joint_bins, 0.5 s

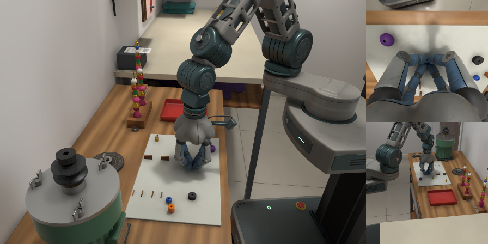R joints 46 -80 32 112 0 36 -1, 481 89 24, 0 0 -100, 82 57 0, 11, tips 0 -16 157, 15 0 157, 0 15 157, -15 0 157. Torso joints 521. Base. Camera 571 719 555, -8 -84 -53, -100 9 1

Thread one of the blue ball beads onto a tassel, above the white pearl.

131 133 110 127 128 147 120 0 128 128 128 128 128 128 128 128 128 128 128 128 128 128 128 128
